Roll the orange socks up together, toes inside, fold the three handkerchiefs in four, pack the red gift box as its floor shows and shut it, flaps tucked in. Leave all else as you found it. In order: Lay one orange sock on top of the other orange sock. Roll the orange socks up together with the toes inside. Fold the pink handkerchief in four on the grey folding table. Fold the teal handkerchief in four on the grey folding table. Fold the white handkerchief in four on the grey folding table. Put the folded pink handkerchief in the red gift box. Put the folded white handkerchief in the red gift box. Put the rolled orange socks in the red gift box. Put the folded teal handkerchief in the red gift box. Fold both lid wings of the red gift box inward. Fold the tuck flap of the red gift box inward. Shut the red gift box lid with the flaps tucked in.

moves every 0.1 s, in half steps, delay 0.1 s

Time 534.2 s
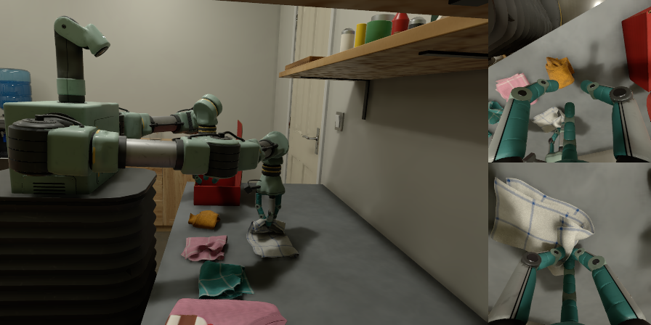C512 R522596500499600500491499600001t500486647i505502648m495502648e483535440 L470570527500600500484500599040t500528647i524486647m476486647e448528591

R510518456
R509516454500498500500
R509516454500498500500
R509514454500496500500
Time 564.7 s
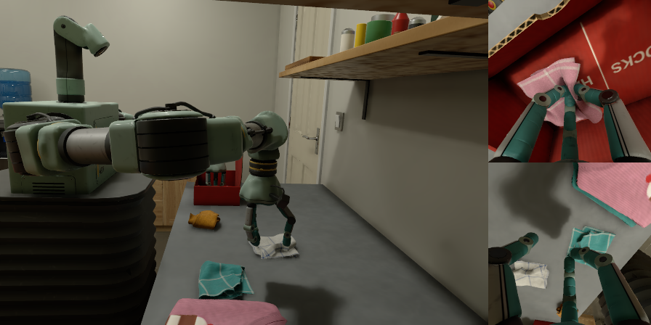C512 R509578424500600500401500510038t500439646i509505646m491505647e472517364 L473603598500600500493500600001t500515647i506499648m496498648e405533612

hold
hold
L496502497
L496508497
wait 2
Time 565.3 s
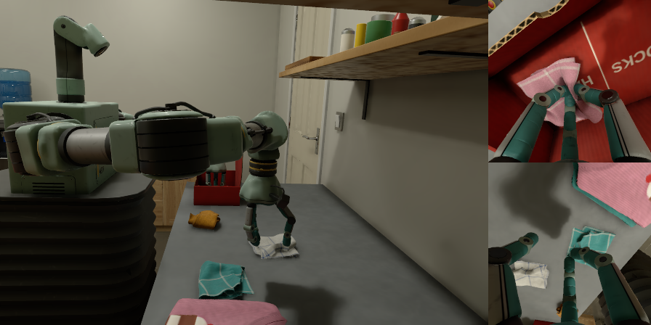C512 R509578424500600500401500510038t500439646i509505646m491505647e472517364 L473603597500600500493500600001t500515647i506499648m496498648e405533612

L498500496501502502500
hold
hold
hold
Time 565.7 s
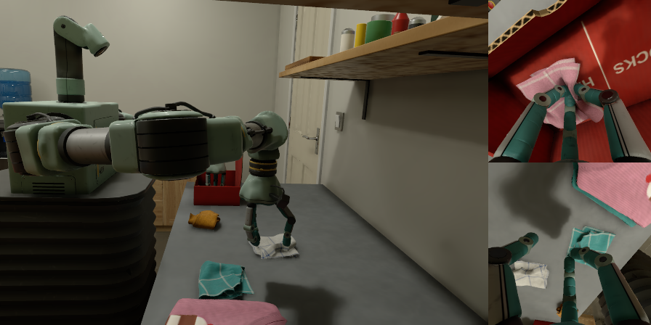C512 R509578424500600500401500510038t500439646i509505646m491505647e472517364 L473604597500600500493500600001t500515647i506499648m496498648e405533612

Lt500485492i478511485m521511485
Lt500505498i503496500m496497500
Lt500509500
Lt500510501
Lt500513503i502498500m497498500
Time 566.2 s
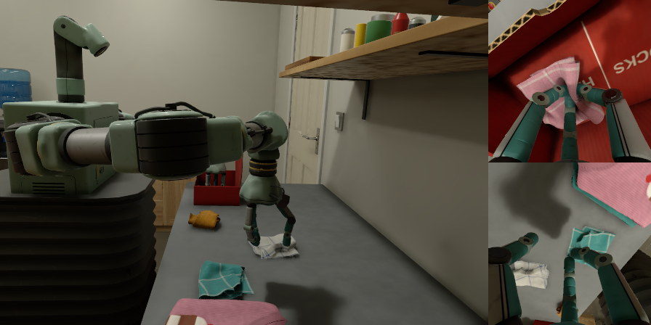C512 R509578424500600500401500510038t500439646i509505646m491505647e472517364 L473604597500600500494500600005t500517646i507498648m494498648e405533612

Lt500513502i501499499m499499499
Lt500512501i500500499
Lt500511500i500500499
Lt500511500
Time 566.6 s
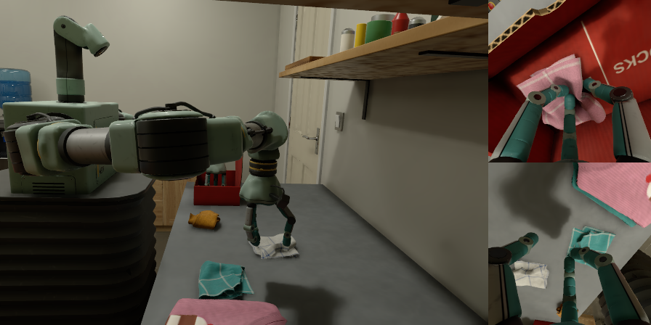C512 R509578424500600500401500510038t500439646i509505646m491505647e472517364 L473604597500600500494500600020t500535649i509495647m492495647e405533612

Lt500511500
Lt500511499
Lt500510499
Lt500510498
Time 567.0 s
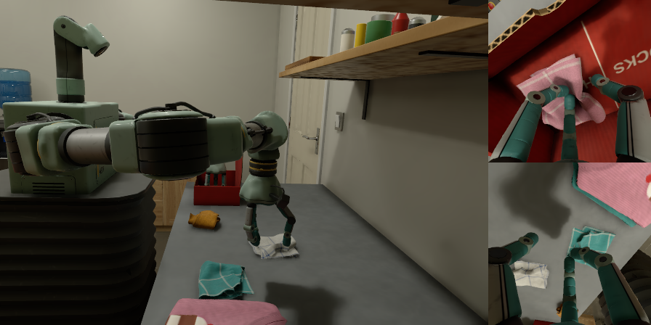C512 R509578424500600500401500510038t500439646i509505646m491505647e472517364 L473604597500600500494500600029t500549649i509495647m491495647e405533612

Lt500508498
hold
L497498499
L497498504
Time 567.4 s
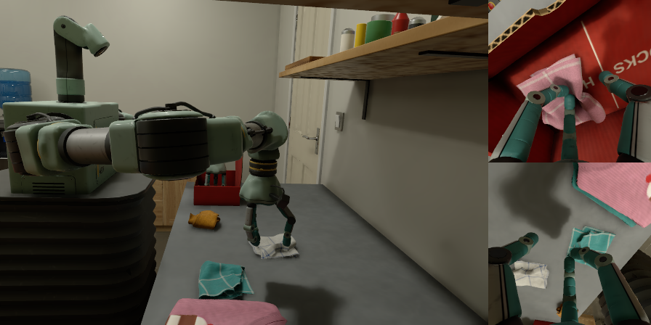C512 R509578424500600500401500510038t500439646i509505646m491505647e472517364 L473604597500600500494500600036t500559647i509495647m491495647e405533612

L498500510501498497500
L497500517
L497500526
L496498533
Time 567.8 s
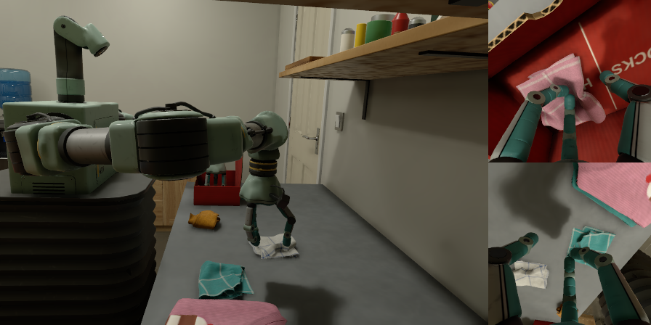C512 R509578424500600500401500510038t500439646i509505646m491505647e472517364 L473604599500600500493500600037t500560646i509495647m491495647e405533612

L496494537
L495484531
L496472524
L496462515
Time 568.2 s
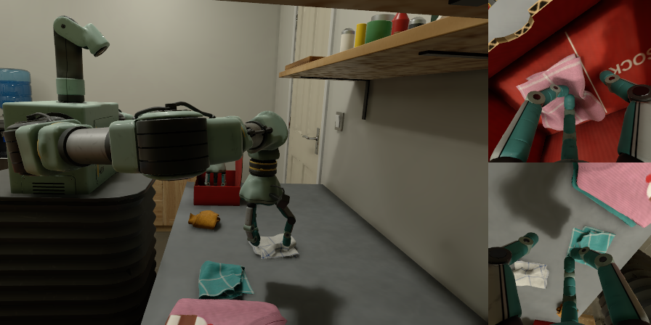C512 R509578424500600500401500510038t500439646i509505646m491505647e472517364 L473604604501600500493500600037t500560646i509495647m491495647e403533612

L497456508
L498452501
L497452499
L497452495
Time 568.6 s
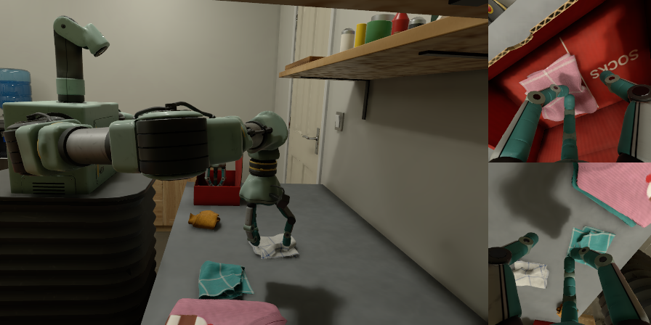C512 R509578424500600500401500510038t500439646i509505646m491505647e472517364 L473599606501600500493500600037t500560646i509495647m491495647e402532613

L497452495
L498454492
L498454490
L497458488
